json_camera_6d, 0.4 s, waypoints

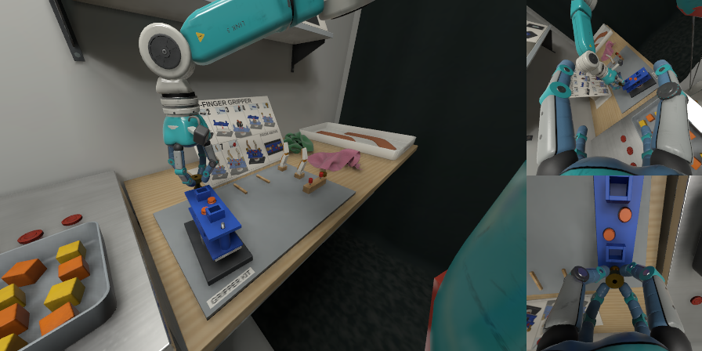R -143 2 373, 1 89 46, -99 -6 14, 23, tips 0 -18 124, 19 0 123, 0 19 123, -19 0 123. L -298 -122 50, 66 12 74, 67 35 -65, 126, tips 0 73 123, 73 0 123, 0 -73 123, -73 0 123. Base. Head -42 28. Camera 1181, 0 -88 -47
{"right": {"position": [-0.143, 0.002, 0.373], "rotation": [-0.151, 0.458, -0.876, -0.989, -0.063, 0.138], "gripper": 0.023, "thumb": [0.000, -0.018, 0.124], "index": [0.019, 0.000, 0.123], "middle": [0.000, 0.019, 0.123], "ring": [-0.019, 0.000, 0.123]}, "left": {"position": [-0.298, -0.122, 0.050], "rotation": [0.340, -0.930, -0.144, 0.674, 0.347, -0.653], "gripper": 0.126, "thumb": [0.000, 0.073, 0.123], "index": [0.073, 0.000, 0.123], "middle": [0.000, -0.073, 0.123], "ring": [-0.073, 0.000, 0.123]}, "base": [0.000, 0.000, 0.000], "head": [-0.733, 0.487]}

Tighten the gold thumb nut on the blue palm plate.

{"right": {"position": [-0.143, 0.002, 0.373], "rotation": [-0.153, 0.458, -0.876, -0.988, -0.063, 0.139], "gripper": 0.004, "thumb": [0.000, -0.004, 0.118], "index": [0.003, 0.000, 0.116], "middle": [0.000, 0.001, 0.116], "ring": [-0.002, 0.000, 0.116]}, "left": {"position": [-0.298, -0.122, 0.050], "rotation": [0.340, -0.929, -0.144, 0.674, 0.348, -0.652], "gripper": 0.126, "thumb": [0.000, 0.073, 0.123], "index": [0.073, 0.000, 0.123], "middle": [0.000, -0.073, 0.123], "ring": [-0.073, 0.000, 0.123]}, "base": [0.000, 0.000, 0.000], "head": [-0.733, 0.487]}
